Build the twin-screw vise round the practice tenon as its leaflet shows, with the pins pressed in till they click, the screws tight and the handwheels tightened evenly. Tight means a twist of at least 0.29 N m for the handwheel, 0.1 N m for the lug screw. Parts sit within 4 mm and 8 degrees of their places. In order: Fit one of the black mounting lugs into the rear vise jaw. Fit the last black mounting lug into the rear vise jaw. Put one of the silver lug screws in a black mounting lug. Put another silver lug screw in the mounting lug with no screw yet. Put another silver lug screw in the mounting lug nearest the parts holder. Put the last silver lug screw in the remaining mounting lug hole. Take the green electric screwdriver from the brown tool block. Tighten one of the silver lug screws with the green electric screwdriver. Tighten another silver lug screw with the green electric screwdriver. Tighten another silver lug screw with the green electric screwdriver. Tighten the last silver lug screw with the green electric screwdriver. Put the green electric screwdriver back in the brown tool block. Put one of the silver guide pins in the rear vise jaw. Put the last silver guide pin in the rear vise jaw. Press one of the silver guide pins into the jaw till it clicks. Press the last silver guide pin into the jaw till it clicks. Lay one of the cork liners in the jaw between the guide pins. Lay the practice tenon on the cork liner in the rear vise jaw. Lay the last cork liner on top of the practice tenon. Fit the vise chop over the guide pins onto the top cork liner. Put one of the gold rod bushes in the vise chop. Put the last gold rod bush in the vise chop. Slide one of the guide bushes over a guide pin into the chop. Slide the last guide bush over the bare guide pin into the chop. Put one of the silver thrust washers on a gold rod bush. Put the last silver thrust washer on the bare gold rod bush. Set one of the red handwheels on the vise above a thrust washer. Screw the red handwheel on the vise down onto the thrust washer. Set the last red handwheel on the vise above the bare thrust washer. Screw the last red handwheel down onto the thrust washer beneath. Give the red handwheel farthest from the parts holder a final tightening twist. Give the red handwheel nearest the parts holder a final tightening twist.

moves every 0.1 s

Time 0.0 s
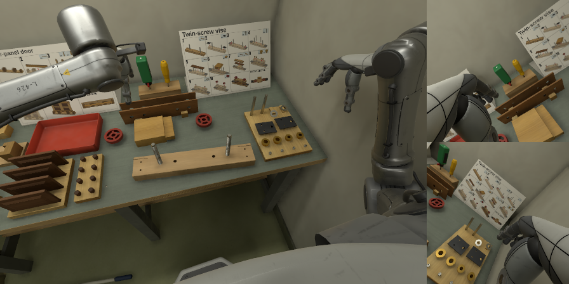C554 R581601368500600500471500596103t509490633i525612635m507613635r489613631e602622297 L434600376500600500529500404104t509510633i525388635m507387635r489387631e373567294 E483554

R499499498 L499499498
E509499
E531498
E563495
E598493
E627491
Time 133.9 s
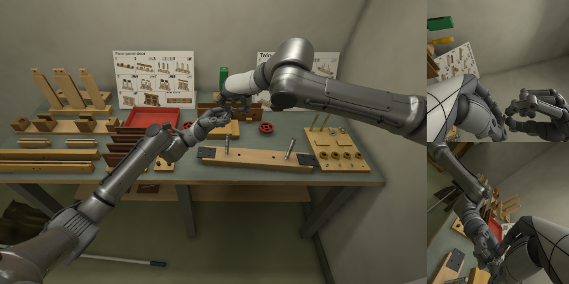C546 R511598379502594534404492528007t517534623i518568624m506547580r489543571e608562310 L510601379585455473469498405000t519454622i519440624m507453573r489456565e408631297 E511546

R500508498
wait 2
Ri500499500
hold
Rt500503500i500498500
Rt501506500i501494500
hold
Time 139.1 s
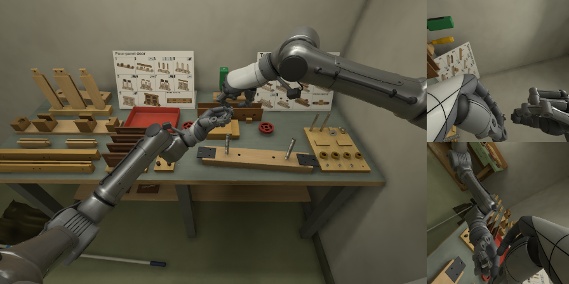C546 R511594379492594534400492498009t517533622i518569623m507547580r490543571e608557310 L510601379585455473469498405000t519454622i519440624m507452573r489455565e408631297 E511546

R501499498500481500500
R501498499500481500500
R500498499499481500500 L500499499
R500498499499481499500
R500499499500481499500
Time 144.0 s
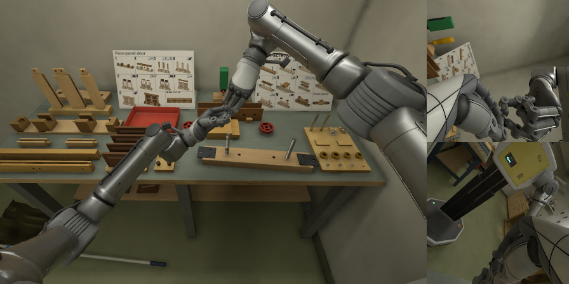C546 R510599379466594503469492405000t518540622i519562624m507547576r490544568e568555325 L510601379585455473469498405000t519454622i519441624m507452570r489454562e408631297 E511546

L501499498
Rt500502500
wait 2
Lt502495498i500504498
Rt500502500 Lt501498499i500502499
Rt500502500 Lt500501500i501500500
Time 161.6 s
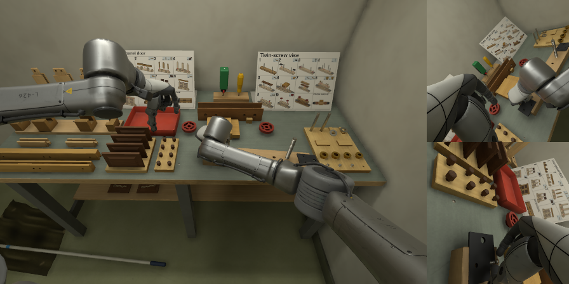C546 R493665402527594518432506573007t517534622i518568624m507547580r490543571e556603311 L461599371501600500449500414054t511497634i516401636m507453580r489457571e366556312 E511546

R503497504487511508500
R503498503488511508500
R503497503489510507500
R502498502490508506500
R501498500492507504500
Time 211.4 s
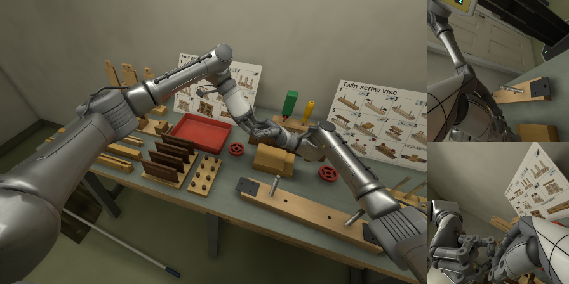C546 R526624384405487470470504595000t519547622i519560624m507548570r489546562e596613290 L526622385551585511473504596001t518461621i519436624m507453575r489456567e435576343 E511546

Rt500506497
Rt500506497 Lt500498500r500499499
Rt500506497
Rt500506497
Rt500506497
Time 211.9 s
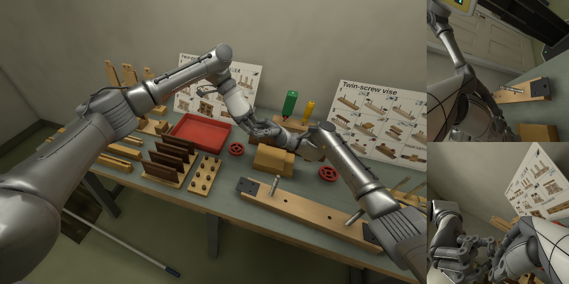C546 R526624384405487470470504595000t519547622i519560624m507548570r489546562e596613290 L526622385551585511473504596001t518461621i519436624m507453574r489455565e435576343 E511546

Rt500506497
Rt500506497
Rt500506497
Rt500506497
Rt500506497
Rt500506497
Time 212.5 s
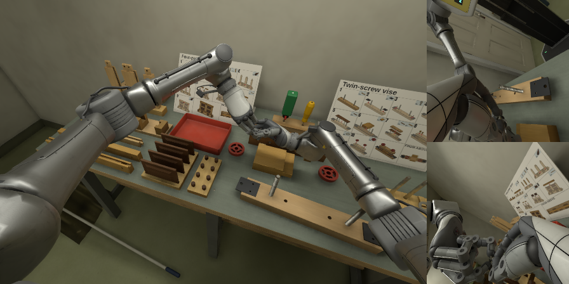C546 R526624384405487470470504595000t519547622i519560624m507548570r489546562e596613290 L526622385551585511473504596000t518461621i519436624m507453574r489455565e435576343 E511546

Rt500506497 Lt500497500
Rt500506497 Li500504498m500500499
Rt500506497 Lr500500499
Rt500506497 L500499498i501505498m500499498
Rt500506497
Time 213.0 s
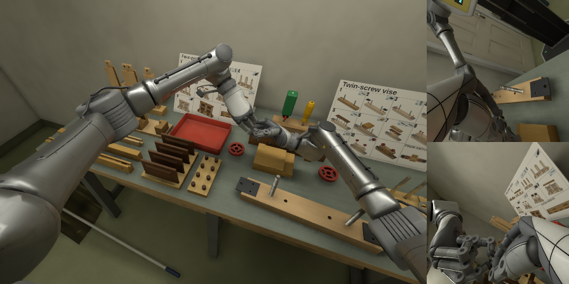C546 R526624384405487470470504595000t519547622i519560624m507548570r489546562e596613290 L526622385551585511473504596000t518461621i519437624m507452572r489455564e435576343 E511546

Rt500506497 Lr500500499
Li500502499
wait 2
Rt500503499i500498500
Rt500501500i500499500
Rt500499500i500501500
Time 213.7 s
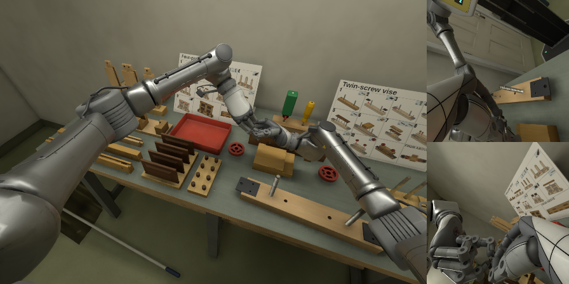C546 R526624384405487470470504595000t519546623i519560624m507548570r489546562e596613290 L526622385551585511473504596000t518461622i519438623m507452572r489455564e435576343 E511546

hold
Rt500499500i500502500
Rt500498500i500503500
Rt499494500i499507501m500500501
Rt498487500i499511500m500499505r500498504
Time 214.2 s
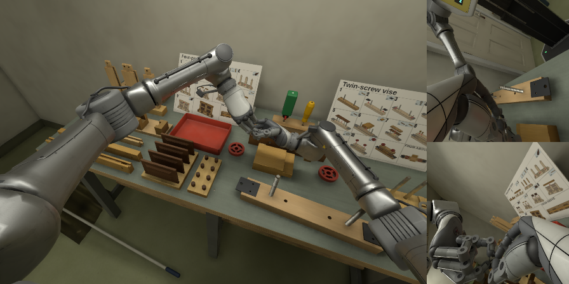C546 R526624384405487470470504595000t519544622i519562623m507548570r489546562e596613290 L526622385551585511473504596000t518461622i519438623m507452572r489455564e435576343 E511546

Rt498486500i498512501m500500506r500498506
Rt498488500i498509500m500500506r500498507
Rt500497500m500500505r500499505
Rt500502500i500497500 Lt500497499
Rt501504500i501494500m499499503r500500502
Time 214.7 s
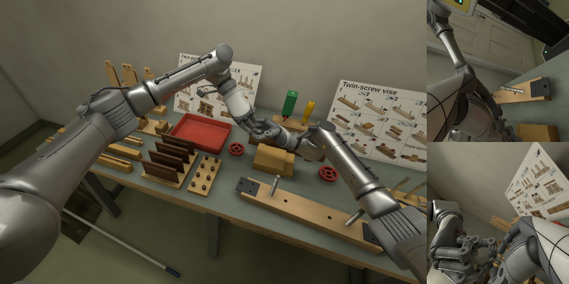C546 R526624384405487470470504595011t517532622i518572624m507547579r489543570e596613290 L526622385551585511473504596000t518461622i519437623m507452572r489455564e436576343 E511546

Ri501493500
Rt500503500
hold
Ri500497499m500501500
Li500501500
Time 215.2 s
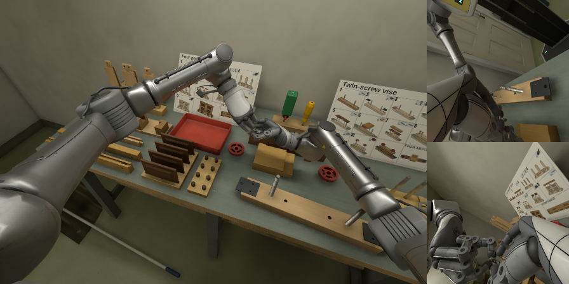C546 R526624384405487470470504595006t517535622i518568624m506546580r489543571e596613290 L526622385551585511473504596000t518460622i519438623m507452572r489455564e436576343 E511546

Rt500501500i500497499 Lm500501501r500500501
hold
Ri500497499
Rt500501500
Ri500497499e487509500
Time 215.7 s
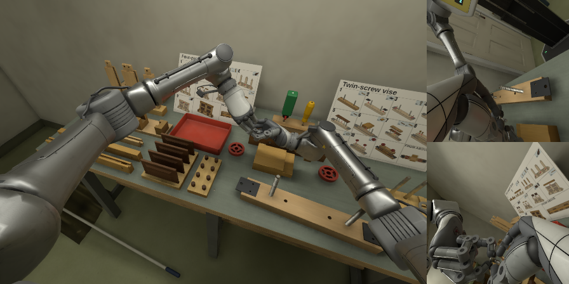C546 R526624384405487470469504595006t517535622i518568624m506547580r489543571e596613290 L526622385551585511473504596000t518460622i519437623m507453573r489455564e436576343 E511546

Re479516497
Ri500497498e475518496
Re474515498
R502500499e479509501 Lm500500501r500500501
R506502500i500497498e489501505
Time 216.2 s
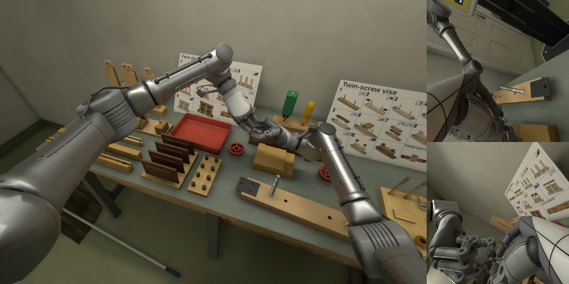C546 R526624384405487470469504595005t517535622i518566623m506547580r489543571e586621288 L526622385551585511473504596000t518460622i519437624m507453573r489455565e436576344 E511546

R510503502i500499500 Li500502499
R511503502t500499500i500501501
R514505503
R518506504
R522506506
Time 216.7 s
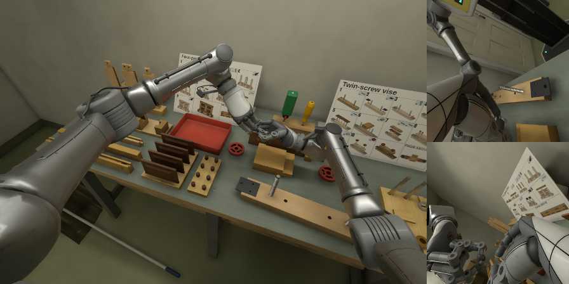C546 R534628387405487470470504595006t517535622i519567624m506547580r489543571e586619290 L526622385551585511473504596000t518460622i519437624m507453573r489455565e436576343 E511546

R525507507
R524508506
R523507506
R524504508501501499500e490464532
R518502505e484463532 Le504496501
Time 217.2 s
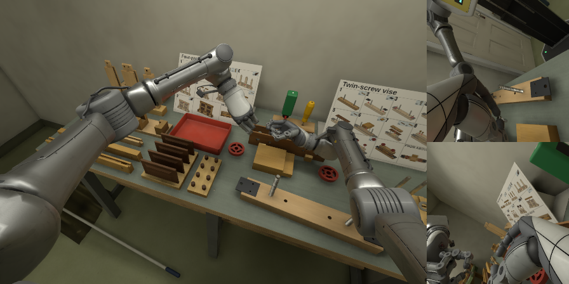C546 R546631391405487471471504596006t517534622i519567624m506547580r489543571e585607301 L526622385551585511473504596000t518460622i519437624m507453573r489455565e435576343 E511546

R504501497499499500500e484473525
R495499493
Li500503499
L499499498
Lr500500499
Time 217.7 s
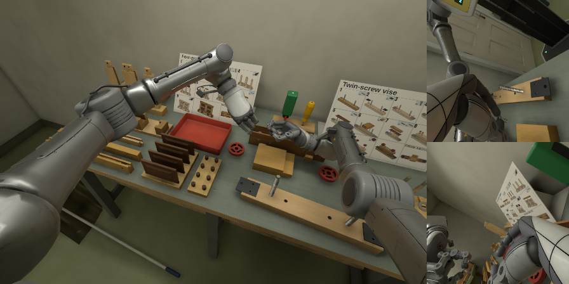C546 R548633392405486471470504595006t517534622i519567624m506547580r489543571e581601307 L526622385551585511473504596000t518460622i519437624m507453573r489455565e435575344 E511546

Lm500499499
L500499496500498500500
L501499493499495501500t500497499
L502500489499492501500t500497499
L503500485498488501500t500497499
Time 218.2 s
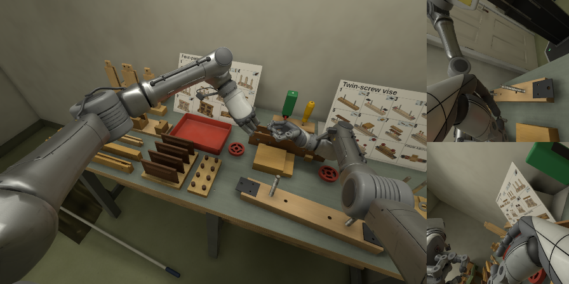C546 R548633392405486471470504595006t517534622i519567624m506547580r489543571e581602306 L526622383549586513467505594000t518460622i519437624m507452572r489455564e432576343 E511546

L503500481498485501500
L504501478497482501500
L505501477497481501500
L505501476496481501500
L506500476497481501500t500499500i501503499m500500499r500500499e482501496
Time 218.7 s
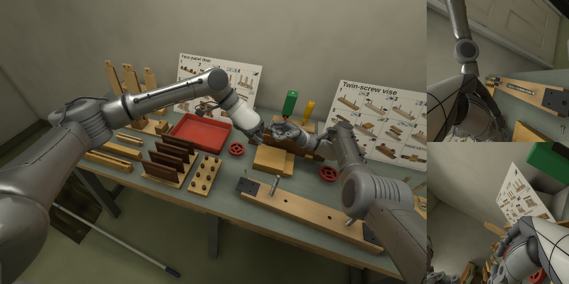C546 R548633392405486471470504595006t517534622i519567624m506547580r489543571e581602306 L529623372540589523437508577000t518457621i519439623m507452572r489455564e420580340 E511546

Re500493505 L506501476497481501500
L505500482498485500500t500500501i500501501m500501508r500501507
L502500490t500498501i500502501
L500500497499498500500i500503501
R498497496 Lt500500501i500502500r500500502
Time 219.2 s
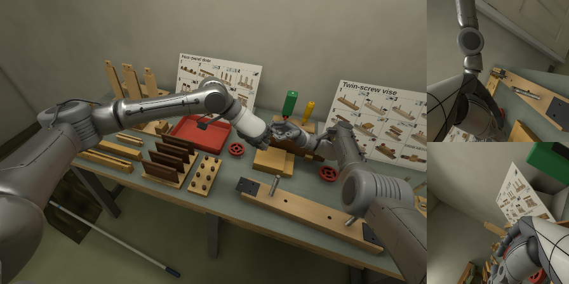C546 R548633392405486471470504595006t517534622i519567624m506547580r489543571e581601307 L530624367535590527425509565000t519456622i520442624m507453580r489456571e415580339 E511546

Lt500498499i500503498m499500500r500500499
Lt500496499i500504498m500500497r500500497
L499499499500499500500
L500499501500496501500t500501500i500498500m500500499r500500499
L500501504499493501500t499508500i499492500m500500502r500500502
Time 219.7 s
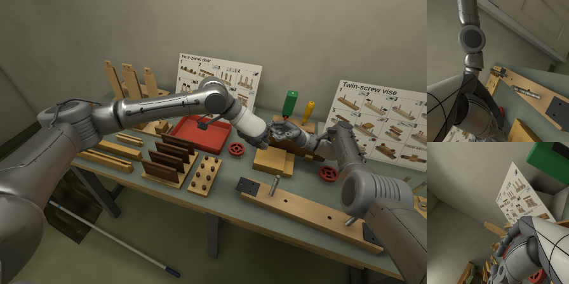C546 R548633392405487471470504595006t517534622i519567624m506547580r489543571e581602307 L531624367533590528423509563000t519456622i519442623m507453578r489456569e415580339 E511546

L500503508499489501500t498511500i498490500r500500503
L499506511498485501500i499492500m500500502
L499508513498482501500
L499510513497481502500
L500511514497481502500
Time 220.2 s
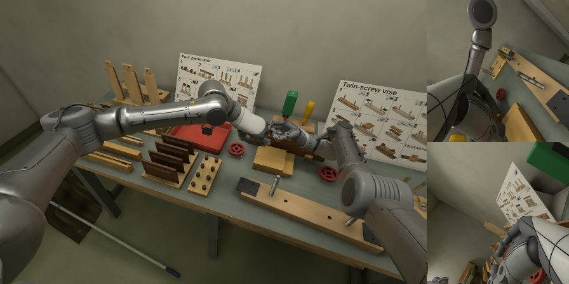C546 R548633392405487471470504595006t517534622i519567624m506547580r489543571e581602307 L530628374522593531408509538008t517467622i518433623m507453580r489456571e415582338 E511546

L500511515498481502500
L500511515498480502500
L499511515498480502500
L499510515498480502500
L500511515498480502500
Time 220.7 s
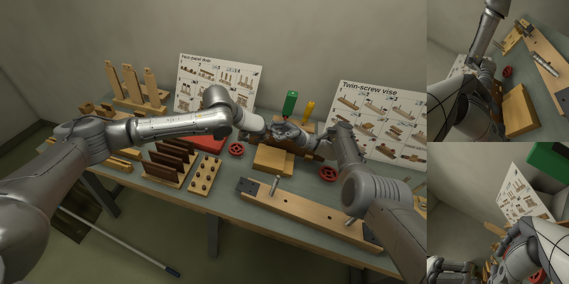C546 R548633392405487471470504595006t517534622i519567624m506547580r489543571e581602307 L529633381509595531401507508008t517467622i518433623m507453580r489456571e419589336 E511546

L500511515498480502500
L500510515498481501500
L499510515498481502500
L499512515497480502500
L500512514497480502500
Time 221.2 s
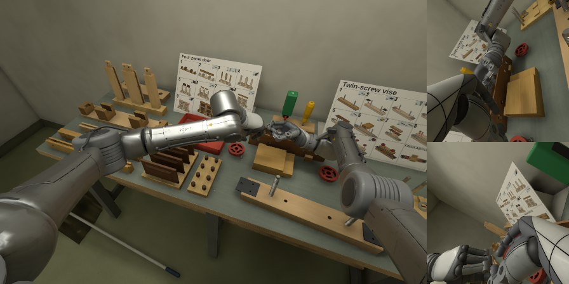C546 R548633392405487471470504595006t517534622i519567624m506547580r489543571e581602307 L529640390495597525405503470008t517467622i518433623m507453580r489456571e426596334 E511546

L500515513498482502500
L499520511499486502500
L499528508500490501500
L499537505
L499540501
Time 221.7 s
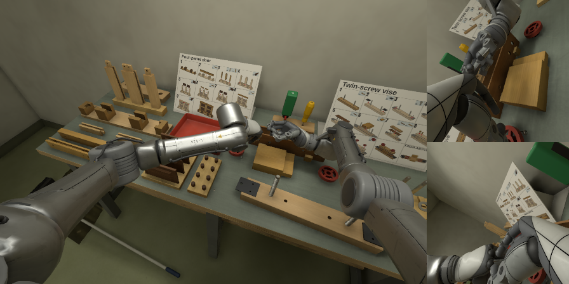C546 R548633392405486471470504595006t517534622i519567624m506547580r489543571e581602307 L528654395489597522412500453008t517467622i518433623m507453580r489456571e434603331 E511546

L499538499
L499531499
L499524499500500500500
L499516499
L499507499e504500500
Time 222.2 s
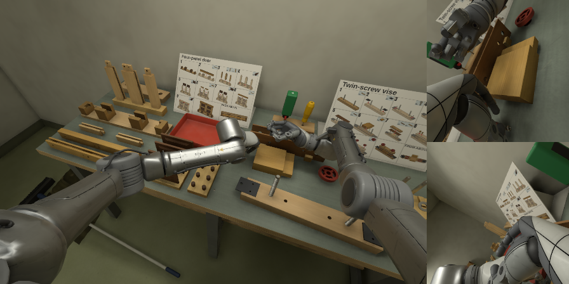C546 R548633392405486471470504595006t517534622i519567624m506547580r489543571e581602307 L528667395488597521412500453008t517467622i518433623m507453580r489456571e437609327 E511546

Le502498501
hold
hold
hold
L498504501t500499500
L497509502
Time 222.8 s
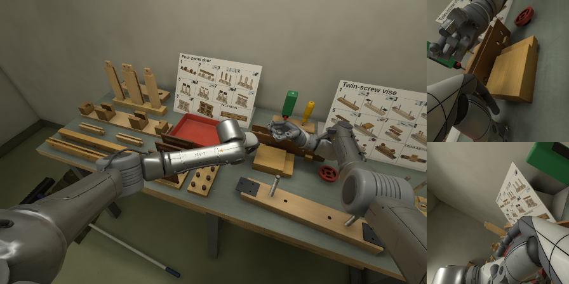C546 R548633392405486471470504595006t517534622i519567624m506547580r489543571e581601307 L528668395489597522412500453008t517467622i518433623m507453580r489456571e437609327 E511546

L496513503
L496512504
L497511503
L498508502
L498507501501499500500
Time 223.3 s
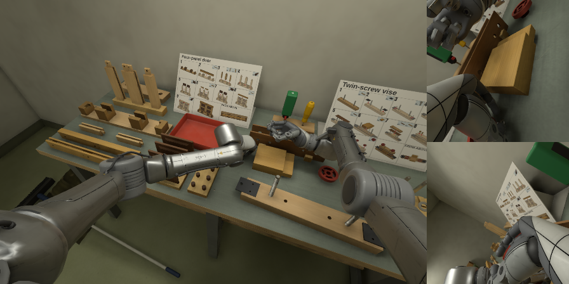C546 R548633392405486471470504595006t517534622i519567624m506547580r489543571e581601307 L527674397489597522412500453007t517466622i518433623m507453580r489456571e438611326 E511546

L498506502
L498507502
L498506501
L498504500
Lm499499502
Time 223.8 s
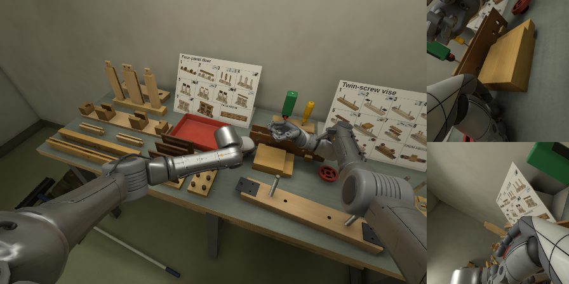C546 R548633392405486471470504595006t517534622i519567624m506547580r489543571e581601308 L526677399489597523412501453007t517466622i518433623m507453578r489456571e440612326 E511546

Lm499499503
hold
Lt500498500i500501500m500500503
Lt501495500i500504500m500500502
hold
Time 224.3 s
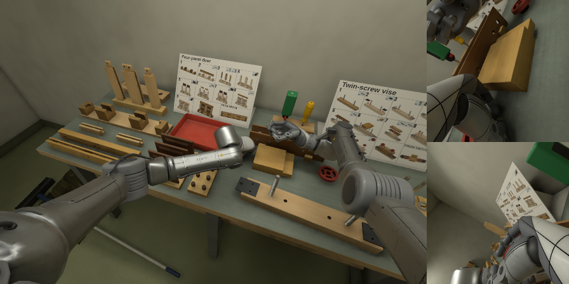C546 R548633392405486471470504595006t517534622i519567624m506547580r489543571e581601308 L526677399489597523412501453005t517464622i518433623m507453579r489456571e440612326 E511546

Lt501495500i500504500
Lt501495500i501504501
Lt501494500i501504501
Li500505500
Lt501497499i500502499m500500501
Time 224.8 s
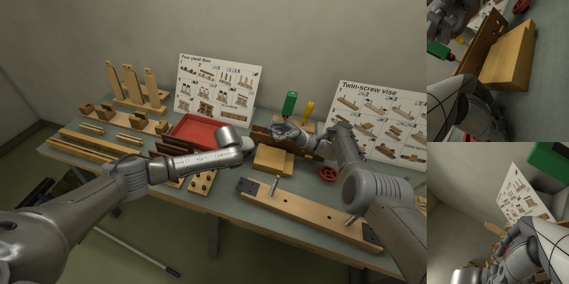C546 R548633392405486471470504595006t517534622i519567624m506547580r489543571e581601308 L526677399489597523412501453000t518460623i519437624m507453579r489456571e440612326 E511546

Lt500496498i500503498m500500498r500500497
Lt501494498i501504498m500500497
Lm500500497r500500497
Lm500500497r500500497
hold
